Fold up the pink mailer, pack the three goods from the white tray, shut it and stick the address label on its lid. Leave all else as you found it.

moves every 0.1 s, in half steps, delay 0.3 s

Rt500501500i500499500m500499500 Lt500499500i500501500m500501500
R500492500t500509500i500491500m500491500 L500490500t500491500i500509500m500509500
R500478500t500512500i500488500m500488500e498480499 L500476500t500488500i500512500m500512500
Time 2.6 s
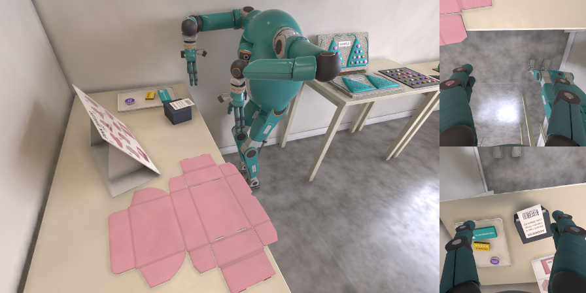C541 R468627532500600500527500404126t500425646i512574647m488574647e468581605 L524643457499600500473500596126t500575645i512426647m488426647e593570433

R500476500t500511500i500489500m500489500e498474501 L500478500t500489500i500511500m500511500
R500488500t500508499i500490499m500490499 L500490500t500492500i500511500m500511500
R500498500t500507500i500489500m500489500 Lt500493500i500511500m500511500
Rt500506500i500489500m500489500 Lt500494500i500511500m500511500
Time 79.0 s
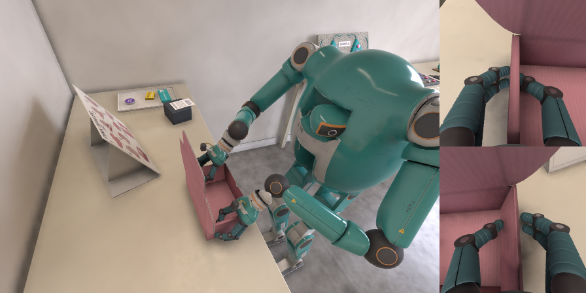C541 R489666393439574472463505593028t500477645i512520646m488523646e545642478 L509669337432567472462501593005t500511644i512489646m488489645e612641315

R498502499500500500500t500508498i500495499 L498502499500500500500
Rt500509498i500494499m500496500
Rt500510497i500493498m500495499
Rt500510497i500491497m500493498
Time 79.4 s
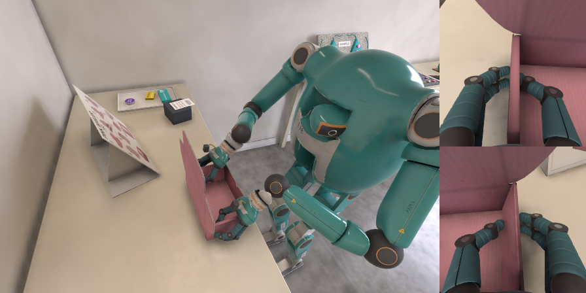C541 R489667393436571471463504593023t500479644i512518645m488519645e547643479 L509669337432567472462501593005t500511644i512489646m488489645e612641315

Rt500511497i500490497m500492498
Rt500512496i500489497 Lt500495498i500507498m500503499
Rt500513496m500491498 Lt500496498i500505498m500502499
Rt500514495i500488496m500490497 Lt500495498i500506498
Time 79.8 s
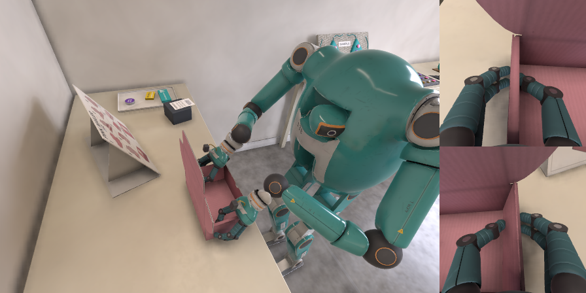C541 R489667393435571471463504593022t500480644i512518646m488519645e547644479 L509669337432568472462501593005t500512644i512490646m488489646e611641315

Lt500494498i500507498m500503499
R498504501t500516494i500486495m500489496 Lt500493497i500508497m500504498
R486504504498498508500 L500512500496498505500
R475506507497494516500t500517493i500485495m500488496 L500522500493498508500
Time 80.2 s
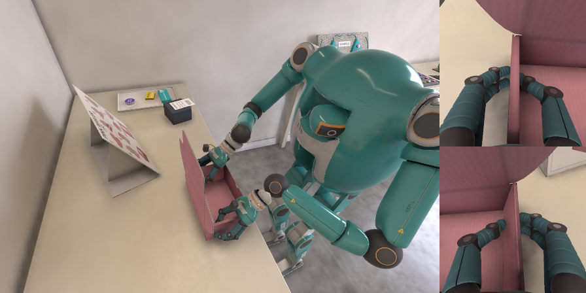C541 R488667393435571471463504593020t500481645i512517646m488518645e547643479 L509669337432568472462501593006t500512644i512489646m488489646e612641315

R479506508498496514500t500519492m500488496 L502524501494500506500
hold
Rt500521491 L502524499496500507500
R490500505t500522490i500489495
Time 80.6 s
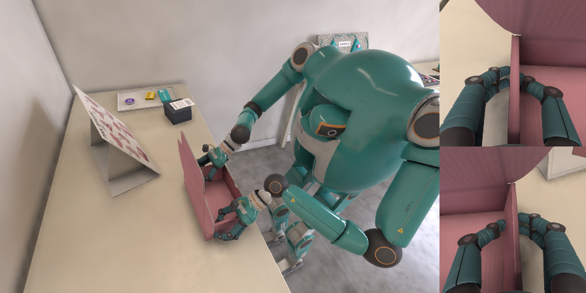C541 R487667393433567468460503592017t500481645i512514645m488515644e548643481 L509669336431566470461501592005t500511644i512489647m488489645e612641316

Rt500522490i500488495
Rt500523490i500487495m500491497
hold
Rt500524488i500486494m500490496
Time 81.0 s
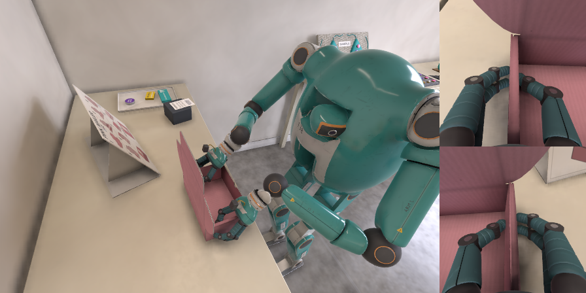C541 R486667393432565468460503591014t500482645i512512645m488513644e548643482 L509669337432567470461502592005t500511644i512489647m488489645e611641316

hold
Rt500524487i500485493m500488496
R490500505501500502500t500520491i500489495m500492498
R491502503501498502500t500515494i500493497m500496500
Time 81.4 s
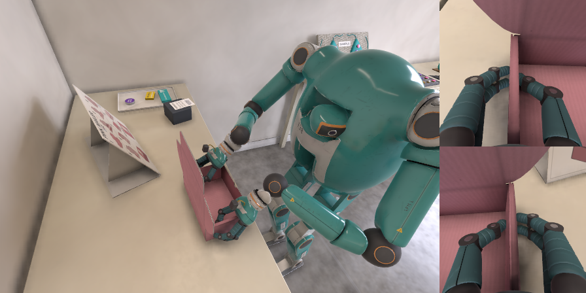C541 R486667393432565468460503591013t500483644i512512645m488513644e548643481 L509669337432567470461502592005t500511644i512489647m488489645e611641316

R491508503501498504500t500512495i500495498m500499500
R491516501t500510497i500496499m500500501
R493524502501502502500t500508497i500497499m500501500
R493532502t500507497i500497499
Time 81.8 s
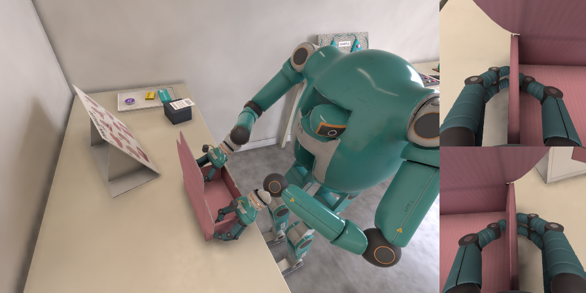C541 R486667393432566468459502591013t500483644i512512645m488513644e548643481 L509669337432567470461502592005t500511644i512489647m488489645e611641316

R493536502503504503500t500505499i500498500
R494536500505506506500t500505499i500496500m500498500e508508494
Rt500503500i500497500
Ri500496499
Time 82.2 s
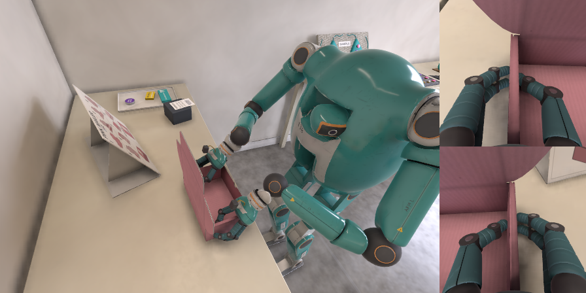C541 R486668393432566468459501591012t500485644i512513645m488515645e548643481 L509669337432567470461502592005t500511644i512489647m488489645e611641316

Rt500502500i500496499m500498500
hold
Rt500504499i500494499m500497500
R493522502t500510495i500489496m500492497
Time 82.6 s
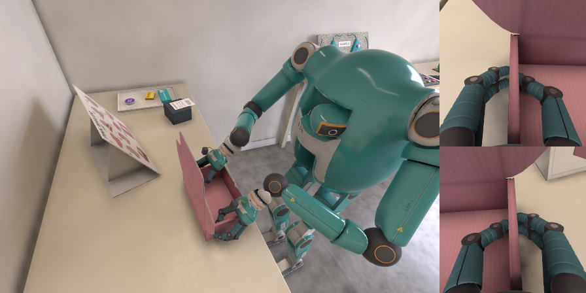C541 R486669393432568471460499592009t500488643i512513646m488514645e547643479 L509669337432567470461502592005t500511644i512489647m488488645e611641316

R493518502497502510500t500516492i500484494m500486495
R493514502i500485493
Rt500517492i500484493m500487495
R494514500m500487495
R494516500
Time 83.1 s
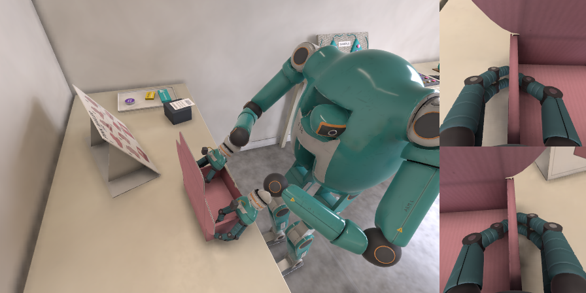C541 R486669393433568472461499592005t500490643i512511646m488512645e547643479 L509669337432567470461502592005t500511644i512488647m488488645e611641316

R494522500i500484493
R494528500499502510500
R494534500499504510500
R494538500500504508500
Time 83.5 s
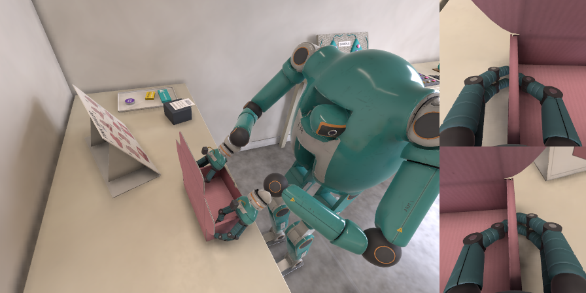C541 R486669393432568472461499592004t500490643i512511646m488511645e547643479 L509669337432567470461502592005t500511644i512488647m488488645e611641316

hold
hold
hold
R494538500497502510500
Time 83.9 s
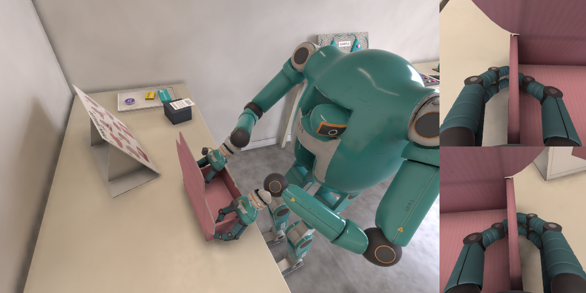C541 R486669393432568473462498592004t500490643i512511646m488511645e547643478 L509669337432567470461502592005t500511644i512488647m488488645e611641316

R494540500t500514494i500486495m500489496
Rt500512494i500488495m500491496
Rt500510495i500489496m500492497
Rt500509496i500490496
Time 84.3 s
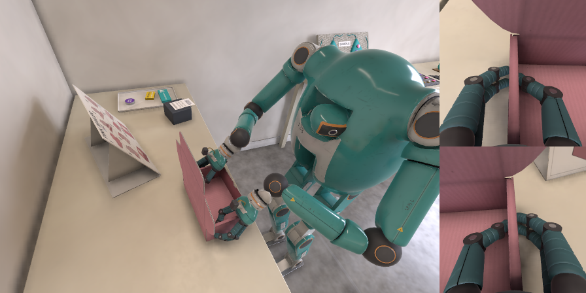C541 R486669393432568473461498592004t500490643i512511646m488511645e547644478 L509669337432567470461502592005t500511644i512488647m488488645e611641316

Ri500490497m500493498
Rt500508497i500491497
Rm500494498
hold
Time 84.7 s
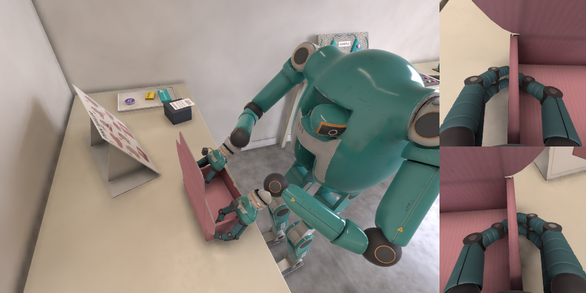C541 R486669393432568473461498592005t500490643i512511646m488512645e547644478 L509669337432567470461502592005t500511644i512488647m488488645e611641316

Rt500507497i500491497
hold
R494536500t500505498i500494498m500496499 L498522499t500496499i500506498m500503499
R494532498t500501500i500499500m500499500 L496522499497500510500t500499500i500501500m500501500
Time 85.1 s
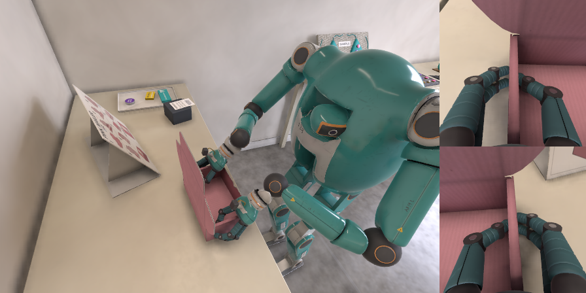C541 R486670393432568473461498592005t500490644i512511646m488512645e547644478 L509669337432567470461502592005t500511644i512488647m488488645e611641316

R494528498t500499500i500501500m500501500 L495522496497498510500t500501500i500499500m500499500
R494524498495500509500t500497500i500502500m500502500 L493522496497498510500t500503500i500498500m500498500
R494520498t500496500i500503500m500503500 L491518495497498510500t500504500i500497500m500497500
Rt500494500i500506500m500505500 L490508497t500506500i500493500m500494500
Rt500489501i500511500m500511500 L490500499t500510501i500489500m500489501
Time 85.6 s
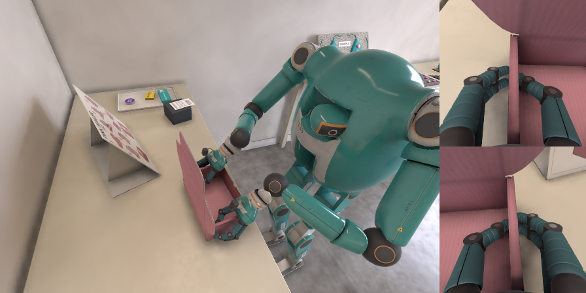C541 R486670393432568473461498592007t500489644i512513646m488513646e547644478 L509669337432567470461501592007t500511644i512487647m488487646e611641316

Rt500490501i500509500m500508500 L491498501t500510501m500492500
Rt500492501m500505501 L493504502498500506500i500495499m500495500e502498501
Rt500496501i500502500m500502501 L497518503m500498500e506500500
L498528499e509504505
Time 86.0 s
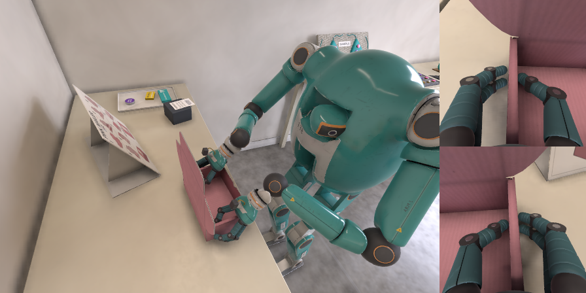C541 R486669393432567472461499592016t500485644i512517646m488517646e548644479 L508668337431566470461501592016t500516644i512483647m488483646e611642316

L500538500e510508507
L500544500
L501544498t500501500
hold
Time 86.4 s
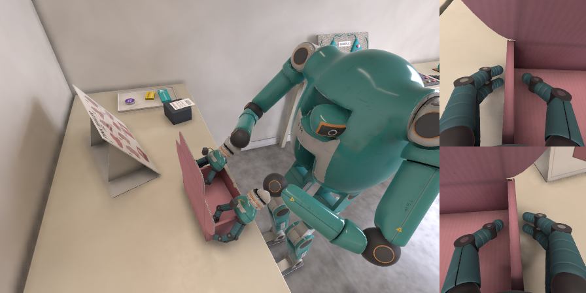C541 R486669393431566471461499592033t500475645i512524646m488524647e548644479 L507668337429564470461500592031t500525645i512476646m488476646e611641316

hold
hold
L497528495494498513500
R496520499498500508500 L497520497
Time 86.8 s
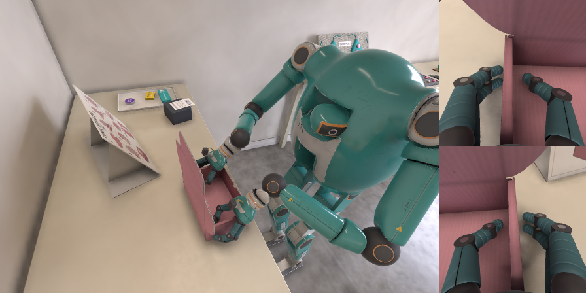C541 R486669393431567472461499592033t500475645i512524646m488524647e548644479 L507669338431567472462499593032t500525645i512476646m488476646e610641316

R496510499 L497510497494498513500
R498500501498502508500e504502507 L499500498495498511500
R499490502498502506500e500498508 L503490497496496507500
R505482506500500500500 L509480497498496501500
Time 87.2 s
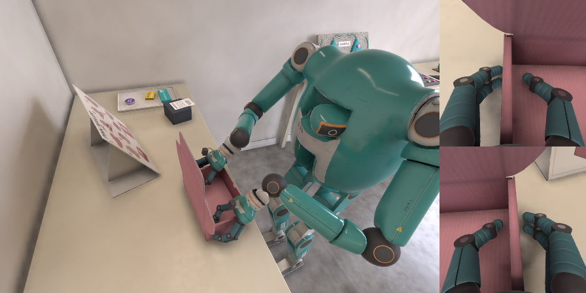C541 R486670393432567472461499592033t500475645i512524646m488524647e548644479 L507670338432568473463499593032t500526645i512476646m488476646e610641316

R512476510500498494500 L515474498501498496500
R515482511503498490500 L517480499502498492500
R511494505502498492500 L512492502
R504502501 L504502501501500498500
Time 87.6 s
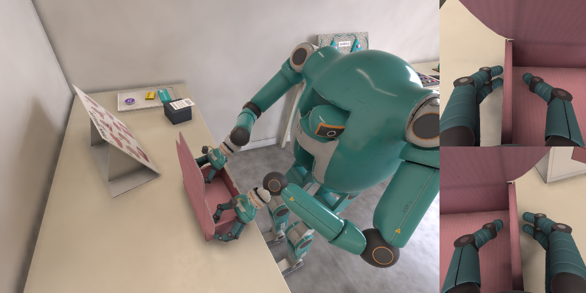C541 R486667393432567471460499592033t500475645i512524646m488524647e546643479 L508666338431567472462500592032t500526645i512476646m488476646e610641316

L502506501
hold
hold
hold
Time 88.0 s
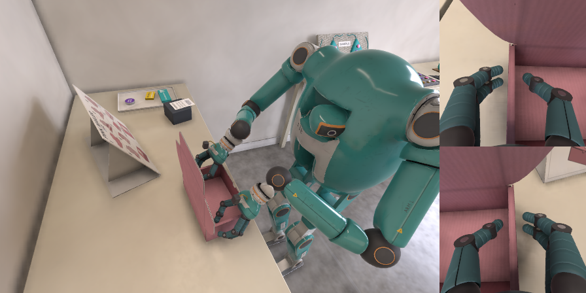C541 R488663394436571471459500591033t500475645i512524646m488524647e545642480 L510663338434570472461500592032t500526645i512476646m488476646e610640315

R502508501 L502508501501500498500
R504510501 L504510501e501496496
R504510501 L502510501
hold
hold
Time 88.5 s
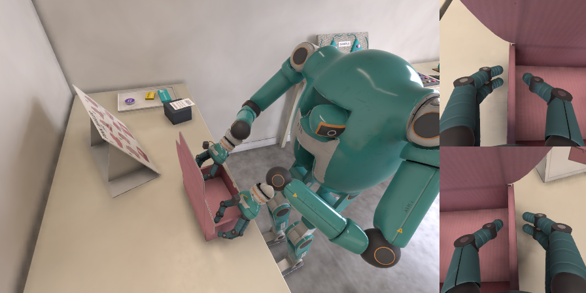C541 R488664394435571471459500591033t500475645i512524646m488524647e545642480 L511663338434570472461500592032t500526645i512476646m488476646e610640315

L502504501
R502502501t500498500i500502500m500502500
R507484504504502495500t500490500i500510500m500510500 L508488502502500494500
R514460509505502489500t500483500i500516500m500516500 L519466506504500489500
R520436517508500481500i500514500e465478485 L529444509507498483500
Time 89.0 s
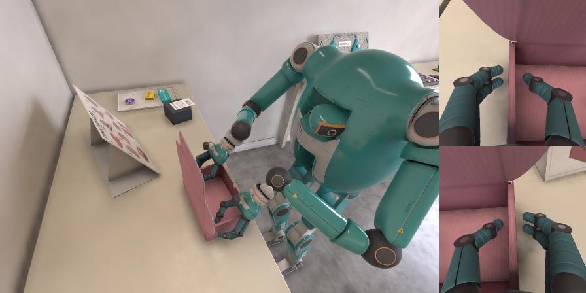C541 R488665395436571471459500591033t500475645i512524646m488524647e546642481 L511664338434570472461500592032t500526645i512476646m488476646e610640314

R525422529512500474500e454470480 L538432507509498478500
R518432551514500469500t500497500e457468491 L544434486510500474500
R506458575514500467500e469472513 L551452457510500474500
R497476591517500465500m500501500e468460544 L553472437510498476500
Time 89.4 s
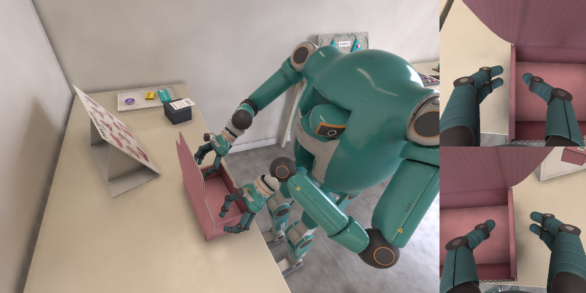C541 R492654397443578475460500592062t500460646i512538647m488538647e542640478 L516655339441577475460500592032t500526645i512476646m488476646e607638314

R493484596517500465500e460440569 L550484425509498478500
R490488600516500467500e460424584 L547488420509500478500e537462440
R490492601515500465500e469418589 L547494420509502478500e542438419
R492490587514500469500e477420576 L543490429508500481500e540432424
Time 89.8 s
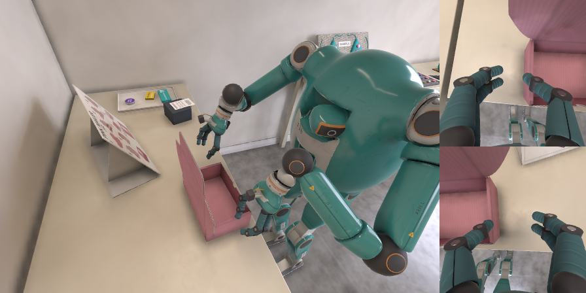C541 R494645414464592484460500592066t500458646i512540647m488540647e534633482 L527645330456588481460500592032t500526645i512476646m488476646e606633308

R495492570512500474500e484428560 L536492444507500485500e536442444
R497496543507500483500e493454538 L521496467505500491500e522466469
Re498482514 L509500486e507486490
L501502498501500498500
